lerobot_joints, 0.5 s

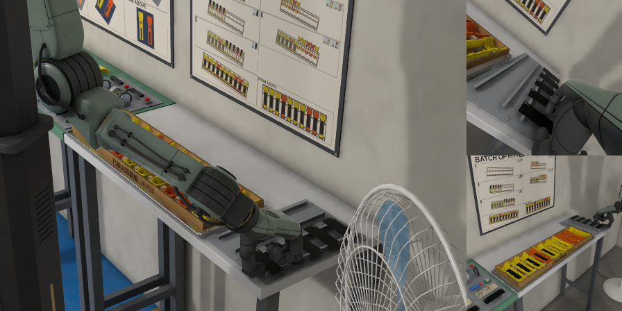R joints 103 6 71 43 -65 -85, 113 -460 5, 5 -8 -100, 83 -55 9, 15, tips 22 32 129, 23 81 130, 8 52 89, -13 49 80. Torso joints 829. Base. Camera -1048 -806 870, 83 31 -46, 36 -93 2
{"j1.pos": 103.3, "j2.pos": 5.8, "j3.pos": 70.9, "j4.pos": 43.0, "j5.pos": -64.8, "j6.pos": -84.9, "grip.pos": 13, "thumb_x.pos": 22.1, "thumb_y.pos": 32.3, "thumb_z.pos": 128.8, "index_x.pos": 23.2, "index_y.pos": 81.0, "index_z.pos": 130.4, "middle_x.pos": 7.9, "middle_y.pos": 52.5, "middle_z.pos": 89.4, "ring_x.pos": -13.4, "ring_y.pos": 48.7, "ring_z.pos": 80.1, "t1.pos": 828.9, "forward.pos": 0.0, "left.pos": 0.0, "turn_left.pos": 0.0}

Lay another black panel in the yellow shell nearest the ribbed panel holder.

{"j1.pos": 103.2, "j2.pos": 5.7, "j3.pos": 70.9, "j4.pos": 43.0, "j5.pos": -64.8, "j6.pos": -84.9, "grip.pos": 8, "thumb_x.pos": 22.1, "thumb_y.pos": 34.0, "thumb_z.pos": 127.9, "index_x.pos": 23.2, "index_y.pos": 75.9, "index_z.pos": 129.8, "middle_x.pos": 7.7, "middle_y.pos": 52.7, "middle_z.pos": 89.9, "ring_x.pos": -13.8, "ring_y.pos": 48.5, "ring_z.pos": 80.0, "t1.pos": 828.9, "forward.pos": -0.1, "left.pos": 0.0, "turn_left.pos": 0.0}
